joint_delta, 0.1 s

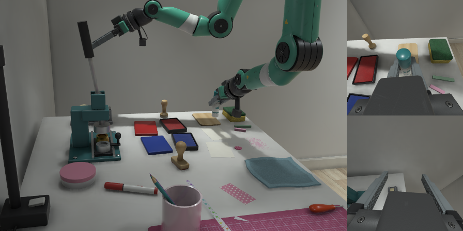R joints 0 12 96 0 -51 0, 535 -200 282, 84 0 -54, 0 -100 0, 80. L joints -75 -17 85 -3 -13 3, 94 -137 99, 22 -79 -58, -96 -27 0, 23. Torso joints 573. Base. Camera 318 1036 491, -6 -93 -35, -100 4 5

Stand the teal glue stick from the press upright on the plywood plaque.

R500500500501500499500 L482510489494503507494
